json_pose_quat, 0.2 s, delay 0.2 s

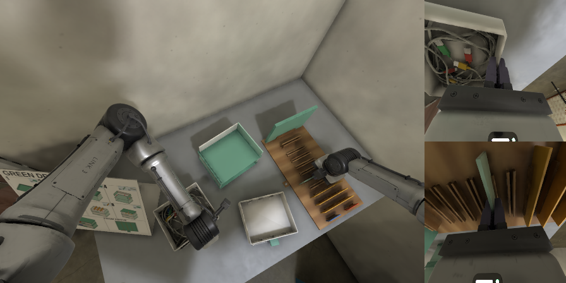R 535 -332 42, 0 0 -100, -72 -69 0, 3. L 208 44 97, 0 0 -100, -61 -79 0, 3. Base. Head 17 66. Camera 217 18 815, 39 12 -91, 30 -95 0
{"right": {"position": [0.535, -0.332, 0.042], "rotation": [0.001, 0.919, -0.394, 0.002], "gripper": 0.003}, "left": {"position": [0.208, 0.044, 0.097], "rotation": [0.002, 0.946, -0.324, 0.002], "gripper": 0.003}, "base": [0.000, 0.000, 0.000], "head": [0.302, 1.149]}

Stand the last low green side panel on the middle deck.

{"right": {"position": [0.531, -0.329, 0.073], "rotation": [0.001, 0.916, -0.402, 0.002], "gripper": 0.000}, "left": {"position": [0.208, 0.044, 0.098], "rotation": [-0.001, 0.946, -0.324, 0.002], "gripper": 0.000}, "base": [0.000, 0.000, 0.001]}
